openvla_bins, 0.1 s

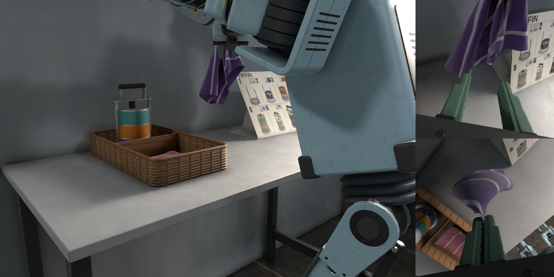R 65 -427 1215, 3 97 23, 99 -6 10, 2. L 66 -285 1124, -6 38 92, 100 -1 7, 36. Base. Camera 304, 0 -98 -22

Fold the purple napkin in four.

128 128 128 128 128 128 10 128 128 128 128 128 128 82 128 128 128
